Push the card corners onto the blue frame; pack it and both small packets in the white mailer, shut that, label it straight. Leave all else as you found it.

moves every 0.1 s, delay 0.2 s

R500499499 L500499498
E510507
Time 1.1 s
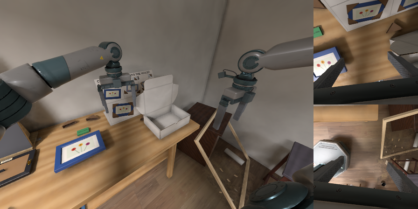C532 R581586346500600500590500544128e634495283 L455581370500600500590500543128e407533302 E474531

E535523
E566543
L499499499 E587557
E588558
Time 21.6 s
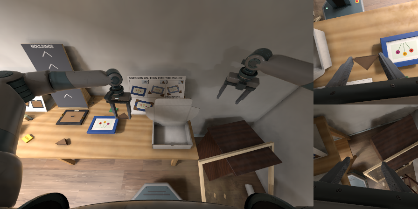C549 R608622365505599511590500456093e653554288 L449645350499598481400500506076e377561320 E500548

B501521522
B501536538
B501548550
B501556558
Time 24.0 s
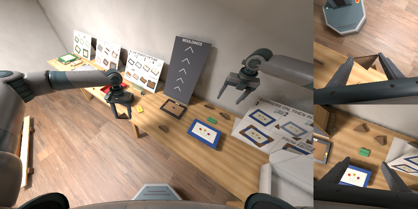C549 R609621365506599511590499455093e656554287 L450645349500598481400501506076e380561320 E500548

hold
hold
hold
hold
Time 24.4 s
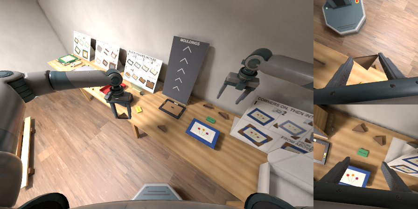C549 R608622366505599511590500456093e653554288 L448645350498598481400500506076e377561320 E500548

hold
hold
hold
hold
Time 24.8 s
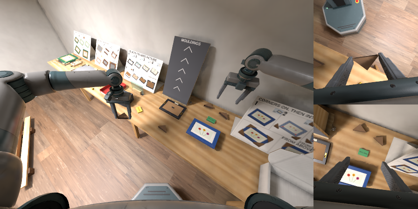C549 R608622365506599511590500456093e653554288 L449645350499598481400500506076e377561320 E500548

R499506505
R500514512
R501528522
R501538531
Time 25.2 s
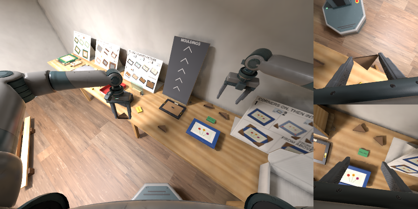C549 R608622366505599511590500456093e653555288 L449645350499598481400500506076e377561320 E500548

R502547538
R502551542
R502553544e470524535
R502554544e467524535
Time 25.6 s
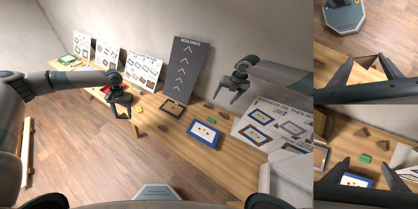C549 R609634376505599510590500456093e648560295 L449645350499598481400500506076e377561320 E500548

R503551542
R503547538
R502536530
R501526522
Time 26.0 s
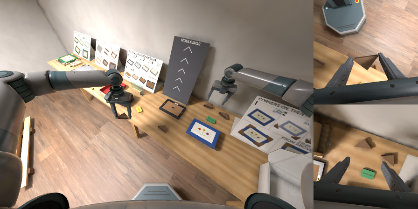C549 R610653391505599510590500456093e638568306 L449645349499598481400500506076e377561320 E500548

R500514512
hold
hold
R500499499
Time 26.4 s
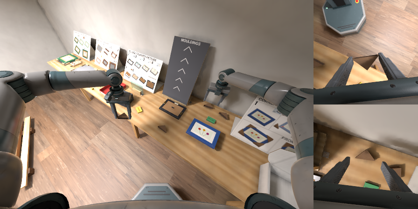C549 R611664399505599510590500456093e630574313 L449645349499598481400500506076e377561320 E500548

hold
hold
R500509499
R501519499
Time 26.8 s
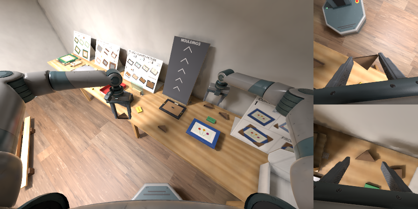C549 R611664400505599511590500456093e630574313 L449645349499598481400500506076e377561320 E500548

R501528499
R500531500
R499528499
R499522499
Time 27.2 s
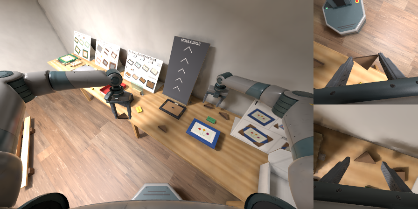C549 R611671400505599511590500455093e628577313 L449645349499598481400500506076e377561320 E500548

R500513498
hold
hold
R499499499500500500478
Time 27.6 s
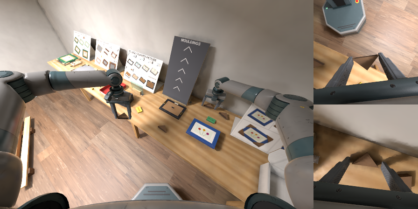C549 R611679400505599511590500455093e626582314 L449645349499598481400500506076e377561320 E500548

hold
hold
hold
hold
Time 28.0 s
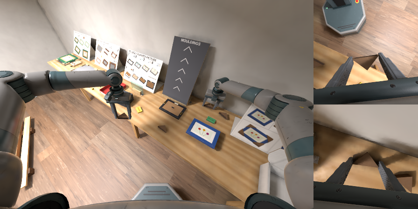C549 R611679400505599511590500455076e626583314 L449645349499598481400500506076e377561320 E500548

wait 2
R500490499e499493503 L510500497500495500500
R500479498 L523500496500488500500
R500464495500504500500 L543501493500479500500
R501453488500509500500 L558501492500472500500
R501447476500515500500 L570502490500466500500e539508523
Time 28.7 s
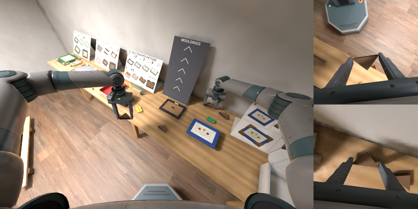C549 R611675400506599511589500455076e627580314 L453645349500598481400500497076e379561321 E500548

R502446463500519500500 L576502490501463500500e544507524
R502451452500522500500 L579502489501461499500e548510523
R502458444499524501500 L579502489501461499500e552511522
R502472437499524501500 L578502490500461499500e554511520
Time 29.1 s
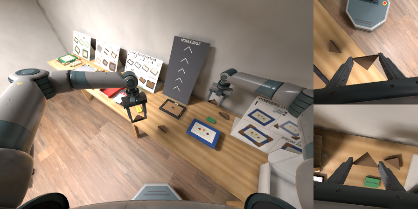C549 R612658392508599511580500440076e635571308 L477646346507598482409499459076e391564328 E500548

R502484432499524501500 L578502491500461499500e556510518
R502495429499524500500 L578502491500460499500e559509516
R502501428498524501500 L577504491501460499500
R502510430498524501500 L576509490501460499500
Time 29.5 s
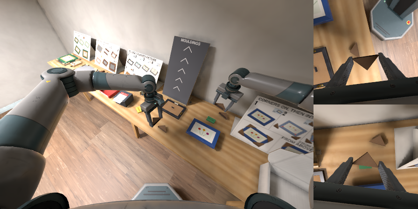C549 R612649371510599509560501420076e648565295 L504647343514598488437499422076e409567336 E500548

R502519434499524501500 L573516491501460499500
R501529443499523500500 L564527492500462499500
R500535453499521500500e508508481 L554536494500464499500
R499532465499516500500 L539535496501471499500
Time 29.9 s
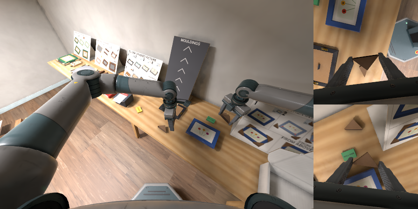C549 R613653348511599505535501406076e656566281 L530651340518598496480500402076e431571340 E500548

R499524475500511500500 L526528498501479499500
R499512485500506500500 L513516499501488500500
R499505492
R499500497 L500501499
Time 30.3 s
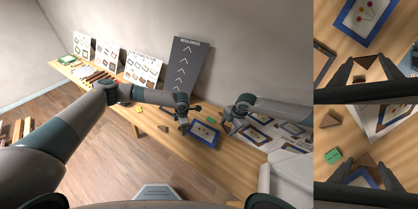C549 R613663337512599502517500402076e658568275 L544662339519598502512500401076e446581338 E500548

hold
hold
R499506499501501495500 L499508500499500505500
R499514499502501490500 L499515500498500511500
R496518500502501487500 L502518500498500513500
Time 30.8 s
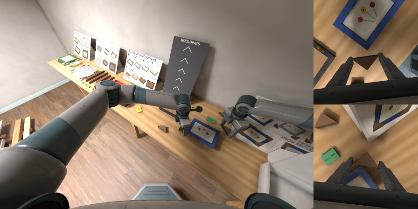C549 R613664336512599502516500401076e658569274 L545664339519598503515500401076e448583337 E500548

R495517500502500488500 L504515500499500511500
R493511501 L505510499500500507500
R492506499501500496500 L505505498
R493502499 L505502498
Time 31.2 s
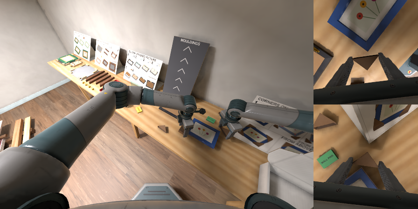C549 R613670336524597504515500401076e655573280 L545669339506600501515500401076e458583336 E500548

R493501498 L504501499
R495500499 L503501499
R496501500 L502501499
R496501500500500501500 L502501499500500498500
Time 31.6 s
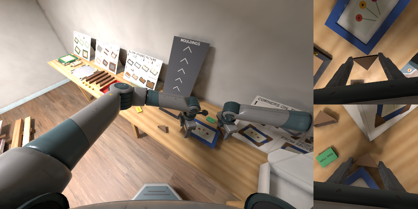C549 R611671336527596504515500401076e653575283 L547671339503600501515500401076e462584335 E500548

R496501499499500503500 L502501499501500495500e494501501
R494500499499500509500 L503500499501500490500
R492500499498500513500 L505500499502500486500
R488500499498500512500 L508499498501500488500
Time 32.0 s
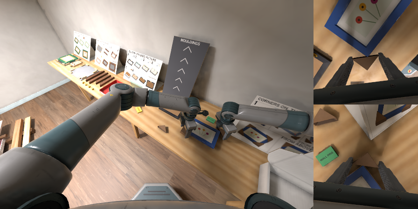C549 R610672336526596504515500401076e653576283 L548672339505600501515500401076e462585335 E500548

R485499500499500508500 L512499498
R484499500500500504500 L515498498
R484499500500500502500 L516498498501500499500
R488499499 L511498498
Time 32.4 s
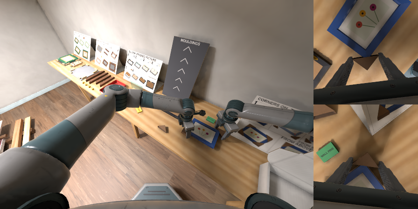C549 R607672336514599502515500401076e655574281 L551672339518598503515500401076e456587335 E500548

R493499499500500500512 L505499498501500500512
L500499499
R498499499
hold
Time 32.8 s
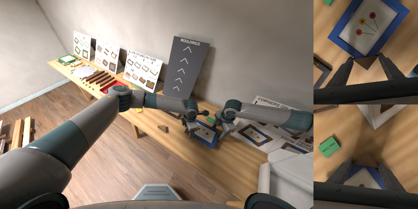C549 R603672336512599502515500401084e653575282 L556671339519598503515500401077e459587334 E500548

R500499499 L498499499
R504498500 L494499498
R508497500e503493498 L490499498
R511497500e504493496 L487499498500500499500
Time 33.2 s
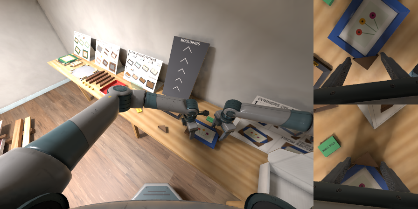C549 R603672336513599502515500401088e653575282 L556672339518598503515500401088e460587334 E500548

R511497500 L488499498
R508498500500500501500 L491499498
hold
hold
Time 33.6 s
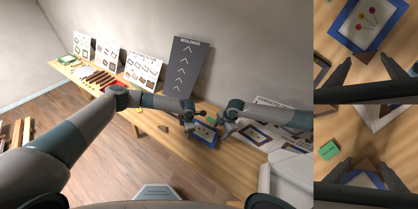C549 R606672337513599502515500401088e655573281 L552671338519598503515500401088e456587335 E500548

hold
hold
R496498499500500499473 L500499499500500500473
R494498499
R492499499 L503499498
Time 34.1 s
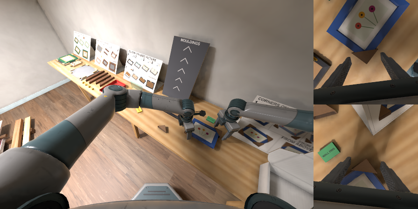C549 R607672337512599502515500401088e655573280 L551671338519598503515500401088e455587335 E500548

R493499500 L504499498
R493499499 L506499498
R493499499 L505499499
R494499499 L503499499
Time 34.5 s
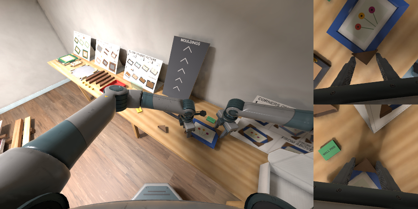C549 R605671337512599502515500401061e654573281 L552671338519598503515500401061e456587335 E500548

R496499499500500501509 L500499499500500500509
R502499499 L495499499
R508499498 L489499500
R509499498 L489499499
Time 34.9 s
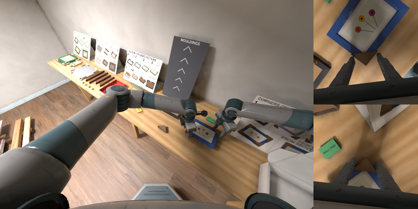C549 R604671337512599502515500401069e654574282 L554671338519598503515500401070e457587335 E500548

L493499499
hold
hold
hold
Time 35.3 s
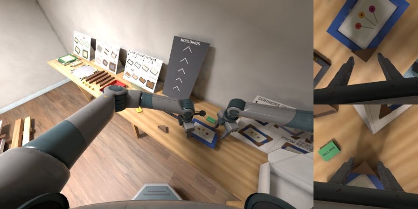C549 R607671337512599502515500401070e655573280 L551671338519598503515500401070e455587335 E500548

hold
R499498499
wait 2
R500489499 L498489499
R500478501500499500503 L497479499500502500500e498485505
R502465508500498500500 L494467500501513500500
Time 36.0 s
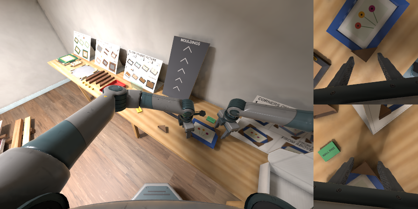C549 R607671337512599502515500401070e655573280 L551671338519598503515500401070e455588335 E500548

R503458518500496501507 L490461501503526501508
R506459536499493502500 L483461502504540502500
R509465551499489503508e489488524 L477464504504549503506
R516476562498486504500e485491530 L471470505504555503500
